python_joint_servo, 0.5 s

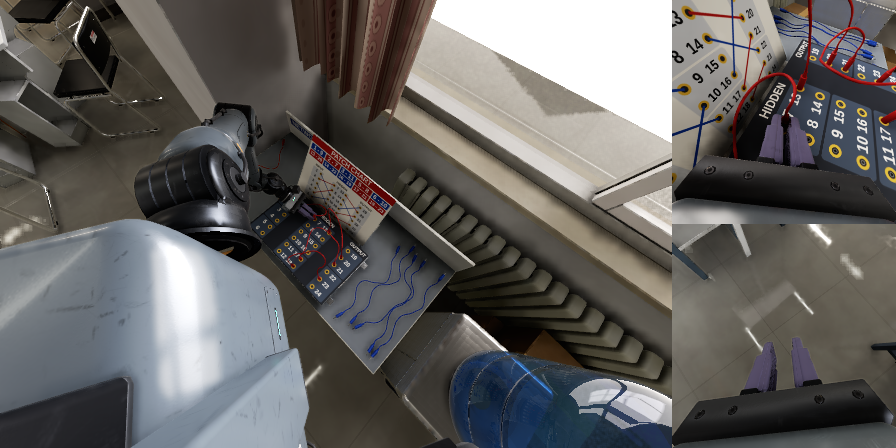R joints -2 4 -116 73 -36 -48 145, -278 33 820, -51 5 -86, -2 100 7, 24. L joints 9 65 -114 64 63 29 -112, 181 446 868, 58 -60 -55, -72 -69 0, 10. Torso joints 637. Base. Head 74 69. Camera 175 54 1744, 10 35 -93, 96 -27 0
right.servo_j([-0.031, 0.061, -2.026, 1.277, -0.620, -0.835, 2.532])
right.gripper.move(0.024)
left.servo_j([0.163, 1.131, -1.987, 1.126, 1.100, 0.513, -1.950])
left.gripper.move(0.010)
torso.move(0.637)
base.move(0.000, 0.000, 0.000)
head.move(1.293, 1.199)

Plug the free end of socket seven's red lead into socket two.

right.servo_j([-0.031, 0.061, -2.026, 1.274, -0.620, -0.833, 2.531])
left.servo_j([0.175, 1.139, -1.997, 1.142, 1.084, 0.506, -1.961])
left.gripper.move(0.024)
